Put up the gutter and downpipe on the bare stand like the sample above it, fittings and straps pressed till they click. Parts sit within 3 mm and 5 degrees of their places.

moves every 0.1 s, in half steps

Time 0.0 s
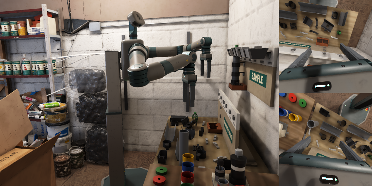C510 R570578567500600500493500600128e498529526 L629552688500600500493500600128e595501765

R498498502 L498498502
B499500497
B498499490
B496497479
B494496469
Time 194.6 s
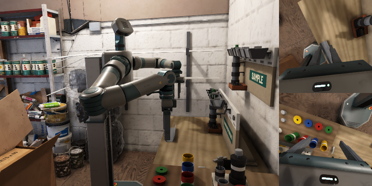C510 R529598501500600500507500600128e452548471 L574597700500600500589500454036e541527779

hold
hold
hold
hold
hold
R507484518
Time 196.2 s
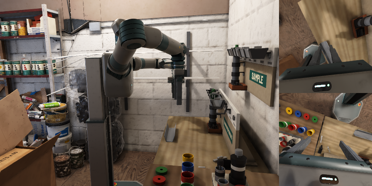C510 R551565540499600499507501600128e493483477 L574597700500600500589500454036e541528779

R565418596e588400579
R564436572e572430568
R560458543e555458549
R539480518e533484526
hold
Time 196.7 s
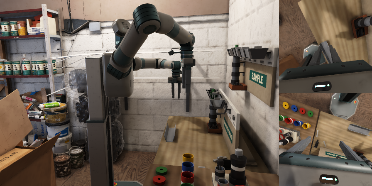C510 R563554552499600500507500600128e507467491 L574597701500600500589500454036e540528779

R502496500
hold
R498498500
hold
hold
hold
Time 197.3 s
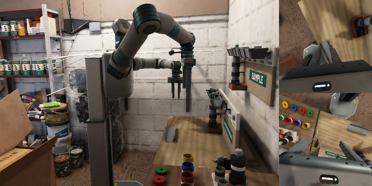C510 R564554552500600500507500600128e508467491 L574597700500600500589500454036e540528779

R496498500
hold
R496498500
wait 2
R498502500 L498500500
R498512500e504512502 L498510500e502514498
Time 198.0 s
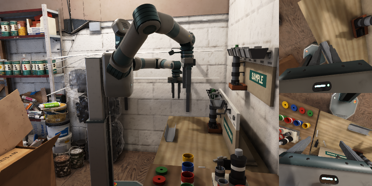C510 R564554552500600500507500600128e507467491 L574597700500600500589500454036e540528779

R496528500e504530502 L498528500e502532498
R496544500e506546502 L498546500e502548498
R498556500e508552502 L498558500e502554498
R498558500e508552502 L498556500e502554498
R498552500e506550502 L498550500e502552498
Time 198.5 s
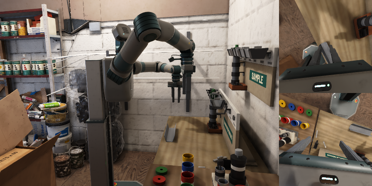C510 R563564552500600500507500600128e508476491 L574607700500600500589500454036e540537779

R498546500e504548502 L498544500e502550498
R498544500e504548502 L496544500e502548498
R498544500e504548502 L498546500e502548498
R498538500e502546502 L498540500e502546498
R498526500e500536502 L498526500e502534498
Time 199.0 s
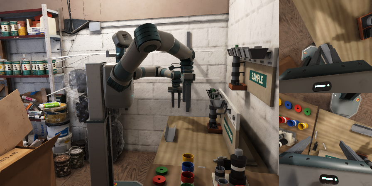C510 R563575552500600500507500600128e508487491 L574618700500600500589500454036e540548779

Re500520502
L498500500
hold
hold
hold
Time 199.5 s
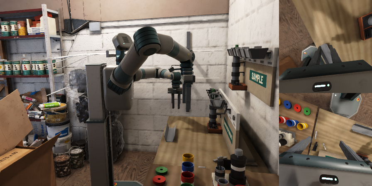C510 R563576552500600500507500600128e507490491 L573619700500600500589500454036e540550779

R498504500 L498504500
R498514500e504518502 L498516500e502518498
R496532500e504534502 L498532500e502534498
R498548500e506550502 L498548500e502550498
R498560500e508554500 L500558500e502556498
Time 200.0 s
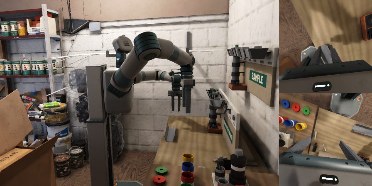C510 R563583552500600500507500600128e508495491 L573626700500600500589500454036e540555779

R498558500e508552500 L498558500e502554498
R498548500e504548502 L498548500e502548498
R498546500e504548502 L498546500e502550498
R496546500e504550502 L498546500e502550498
R498546500e504548502 L498546500e502550498
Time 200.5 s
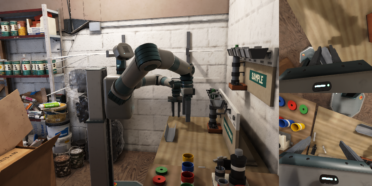C510 R563594552500600500507500600128e508506491 L574637700500600500589500454036e540567779

R498544500e504548502 L498544500e502548498
R498538500e502546502 L498538500e502544498
R498526500e500538502 L498526500e502534498
hold
hold
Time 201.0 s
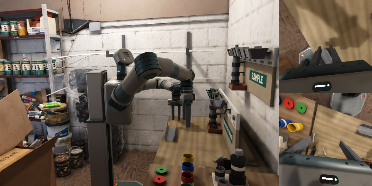C510 R564601552500600500507500600128e507515491 L574644700500600500589500454036e540576779

L498498500
hold
hold
L500476500500504500500
L504448500500512500500
L508414498500522500500
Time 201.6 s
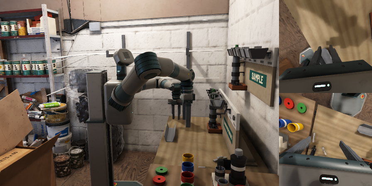C510 R564601552500600500507500600128e507515491 L574640700500600500588500452036e541574779

L510390499500532500500
L510374499500540500500
L510368501500548500500
L512368501502552500500e515438485
L512366499502554500500
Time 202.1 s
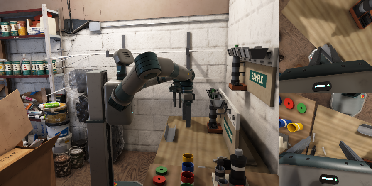C510 R564601552500600500507500600128e507515491 L577613700501600500568499427036e543563777

L512366499502552500500e515428477
L510366499500548502500e505412478
L502370502500542500500e489398483
L492378504500536500500e477394487
L478408507500524500500e468414494
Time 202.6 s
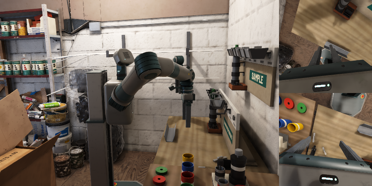C510 R564602552500600500507500600128e507515491 L578584700500600500537500407036e542542773

L470440506500514500500e472446502
L476472507
hold
hold
L498500500
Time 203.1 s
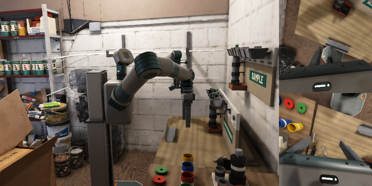C510 R563601552500600500507500600128e508515491 L575576702500600500531500405036e538535774

hold
hold
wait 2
L498500498
hold
hold
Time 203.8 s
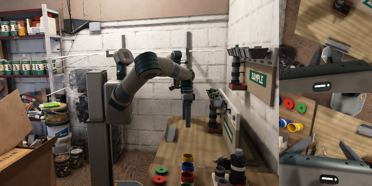C510 R564602552500600500507500600128e508515491 L575576701500600500532500405036e538535773

hold
B500501499
B501509493
B502524482
B503540470
R499496512498500500500 B504550464
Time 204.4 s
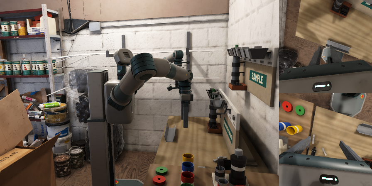C510 R560602554500600501512499599128e502515497 L579576703500600500527500404036e547535778

B504551463
R498498502 B503544468
B502531476
B501514489
hold
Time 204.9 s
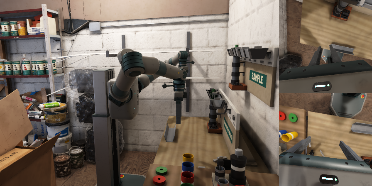C510 R556601566500600500522500598128e491515513 L589577712500600499517499401036e564535788

hold
hold
hold
hold
hold
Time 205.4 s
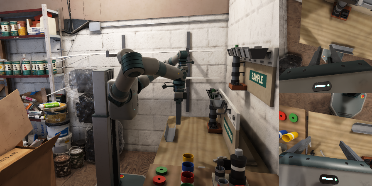C510 R555601565500600500522500598128e491515513 L589577711500600500517500401036e564535788

hold
hold
hold
hold
hold
L491498473
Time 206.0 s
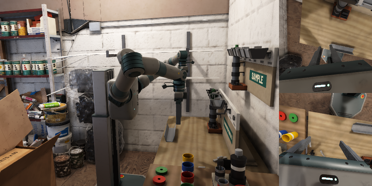C510 R555602565500600500522500598128e491515513 L589577711500600500517500401036e564535788

L483498443
L479498407
L482498389
L499498400
L516498427
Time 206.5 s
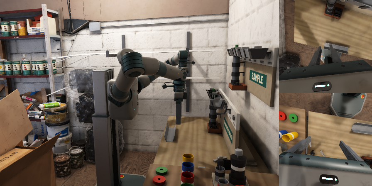C510 R555602565500600500522500598128e491515513 L586576692500600501517501401036e572529773

L518498463
L509498486
hold
hold
hold
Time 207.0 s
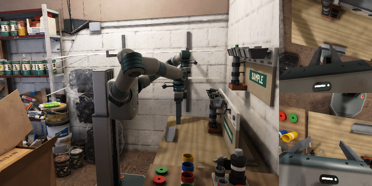C510 R555601565500600500522500598128e491515513 L589576687500600500517500401036e575529769

L498498502e498494500
R498490500e504492500 L498490502e498486500
R498476502e504478500 L498476502e498474498
R498458502e504462502 L498458502e500462498
R498442502e502450504 L498442502e500452496
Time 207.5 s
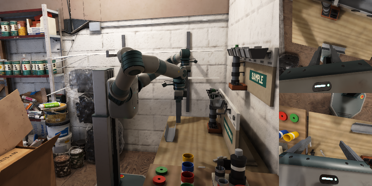C510 R555598565500600500522500598128e491511513 L589573687500600500517500401036e574524769

R498440500e502448502 L498440502e502450496
R498440500e502448502 L498440500e502448496
R498448500e504450500 L498448500e502450496
R498450502e506450502 L498450500e502452496
R498450502e506452502 L498452502e502454498
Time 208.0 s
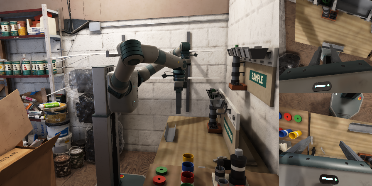C510 R555585565500600500522500598128e491499513 L589560687500600500517500401036e574512769

R498452502e506452500 L498452502e502454498
R498454500e506454500 L498456502e504454498
R498466500e508460498 L498466502e504462500
hold
hold
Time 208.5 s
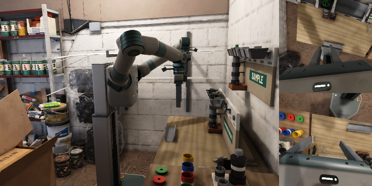C510 R555577565500600500522500598128e491490513 L589551687500600500517500401036e574503769

hold
hold
R498496502 L496496500
hold
hold
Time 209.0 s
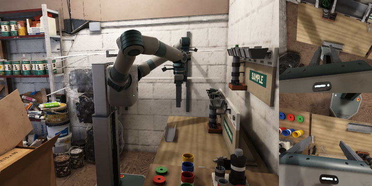C510 R555577565500600500522500598128e491490513 L589552687500600500517500401036e574503769

hold
R498496498
R496496494498498500500
R493494488
R491492483498496498500e486496499
R491490479498494498500e480494497
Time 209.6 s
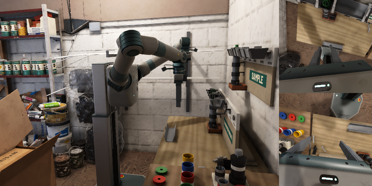C510 R555576563500600499521501598128e489490512 L589552687500600500517500401036e574503769

R489490475498494498500e478494499
R488488471498494498500e476496497 L498498502
R486488469496492498500e472496494
R484486465496490498500e470496496
R482486463496490498500e466498494
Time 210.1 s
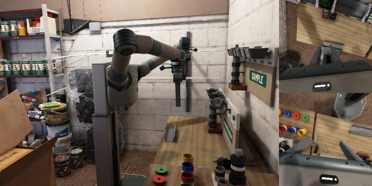C510 R553574557502600498515502599128e482489511 L589551687500600500517500401036e574503769

R480486459496490498500e462500494
R478486457496488498500e460500494
R474486455496486498500e456502494
R472486454496484498500e454504493
R470488454496484500500e452506493
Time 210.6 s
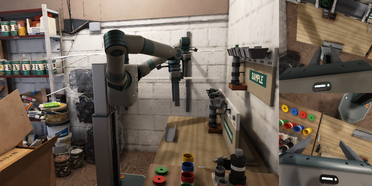C510 R548571546504600496505504600128e471490509 L589551687500600500517500401036e574503769

R468490456498484500500e452508493
R466490456498482500500e448510493
R464492456498480498500e444516491
R464496458498478498500e446520491
R464498460500478498500e448522491
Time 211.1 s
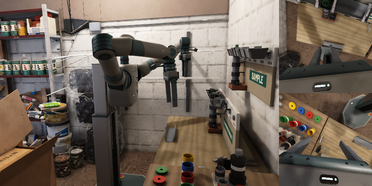C510 R540570536506600496490505599128e458494506 L589551687500600500517500401036e574503769

R464500462500476500500e452524491
R464504464502474500500e454528491
R464508468502472500500e455534489
R463510472502470498500e455540489
R465512476502468498500e459542490
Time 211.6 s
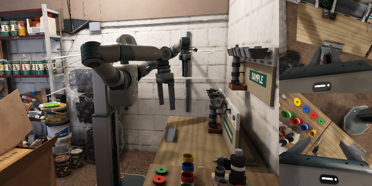C510 R534571528508600499471503596128e446503504 L589551687500600500517500401036e574503769

R469516482502466498500e464542490
R473518486504464498500e470544490
R475522489504462498500e475548489
R478524493504460498500e479554487
R482524497504458496500e485554487
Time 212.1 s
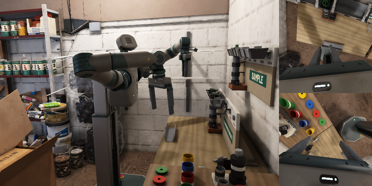C510 R527576524509599505443501582128e438514501 L589551687500600500517500401036e574503769

R486524503504458496500e491556487
R490524507504456496500e497558486
R493526510502454494500e503562486
R499526514502450494500e509564484
R503524516502450494500e517562485
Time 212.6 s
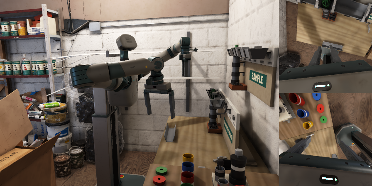C510 R526582525511599512418502557128e436526499 L589551687500600500517500401036e574503769

R507522518502448494500e523560485
R509520521502448494500e527556485
R511520523500448494500e531550488
R515516525500448492500e535542488
R517514525498446492500e539538488
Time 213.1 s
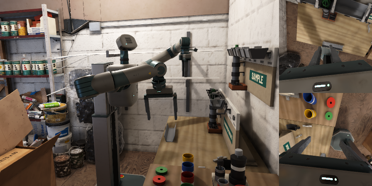C510 R528588529509598518402506519128e441538496 L588552687500600500517500401036e574503769

R519510525498446492500e543534490
R519508525496446494500
R519506525496448494500
R519504525496448494500e546520493 Le502502496
R519502523494450494500e544514494
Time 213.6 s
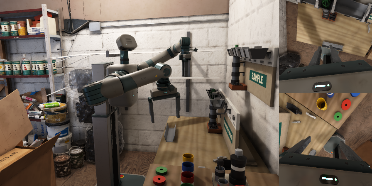C510 R533590534506598519403511478128e450544494 L589551687500600500517500401036e574503769

R519498521492448494500e546508493
R521496521492446494500e550504497 Le500500500
R519494519492452496500e546502497
R517494517492454496500e544496498 Le500500496
R515492517492456496500e542494500
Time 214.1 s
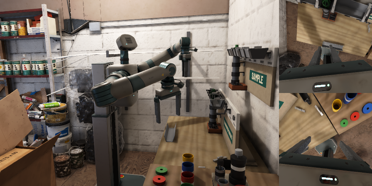C510 R537590538504599516420512442128e460545493 L589551687500600500517500401036e574503769

R513490513492458496500e538492500
R513490513492460498500e538488500 Le500498500
R513490511492464498500e536486502
R512488509492466498500e532486502
R510488507492468498500e532486504
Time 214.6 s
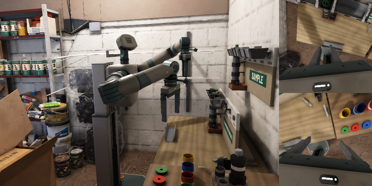C510 R541588541502599510442509419128e468542493 L589551687500600500517500401036e574502769

R510488507492470500500e530486502
R508488506492472500500e530482504
R508488504492476500500e528484504
R506490504492478500500e524486503
R504490504494480500500e520488503
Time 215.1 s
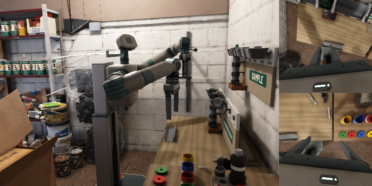C510 R543586541500600504460504408128e473539494 L589551687500600500517500401036e574502769

R502490502494482500500e516488503
R502490502496486500500e514488503
R502492502496488500500e514490503
R502494502496492500500e514492503
R500496502498494500500
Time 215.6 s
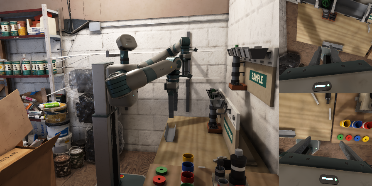C510 R544584541500600501471501404128e475536494 L588551687500600500517500401036e574502769

R500496502498496500500
hold
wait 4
R498496504
hold
hold
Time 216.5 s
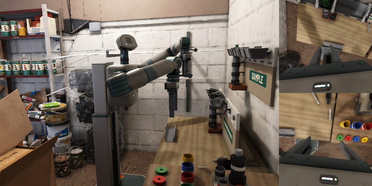C510 R544584542500600500473500404128e476536494 L589551687500600500517500401036e574502769

R498498502
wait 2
R516514497
R538534492
R565560488
R585576483500500500460
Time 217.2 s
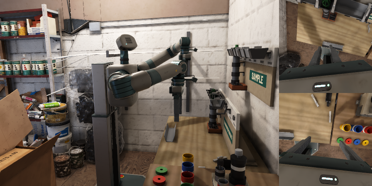C510 R552591540500600500473500404123e480537495 L588551687500600500517500401036e574502769

R595586479500500500460
R601590478500500498460e573522516
R601590478500500498474e573520518
R601590478
R603590478
